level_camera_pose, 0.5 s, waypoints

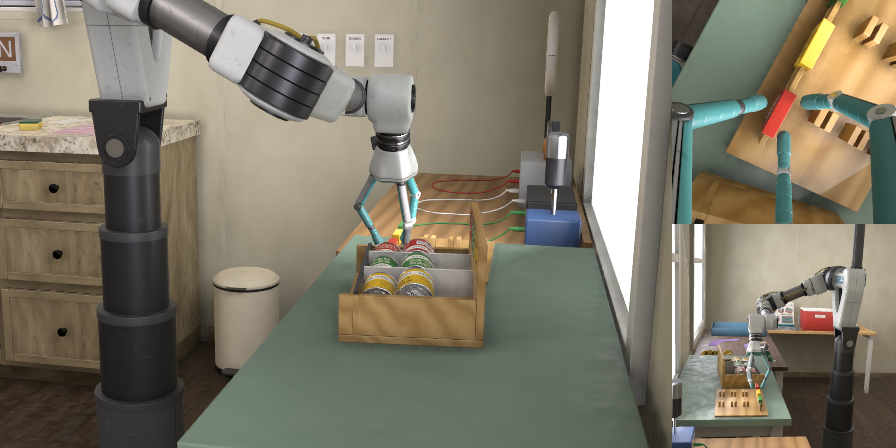R 112 391 1624, 6 94 33, 98 1 -20, 40, tips 0 -27 199, 23 13 200, -23 13 199. Base. Camera 441, 0 21 98, 100 -1 0
R528598656506594533598501480040t500500500i500500500m500500500 B500500500

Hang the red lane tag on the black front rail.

R528598656506594533598501480026t500508500i493496500m506497500
